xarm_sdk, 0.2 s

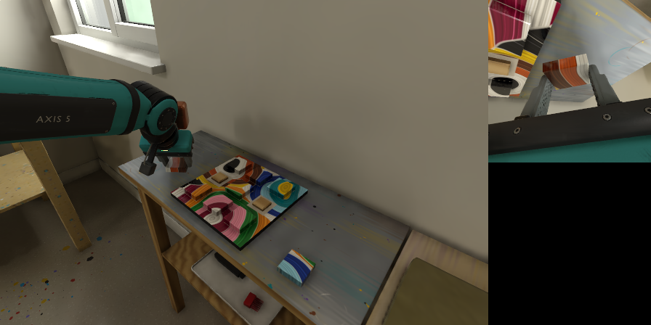R 653 167 63, 41 28 -87, -56 83 1, 51. Camera 282 -316 448, 68 49 -55, 58 -81 0
arm.set_servo_cartesian([653.4, 167.5, 63.4, 179.5, 30.0, -146.4])
arm.set_gripper_position(395)

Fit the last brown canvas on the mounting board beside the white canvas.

arm.set_servo_cartesian([657.5, 159.4, 65.2, 180.1, 30.0, -157.7])
arm.set_gripper_position(326)
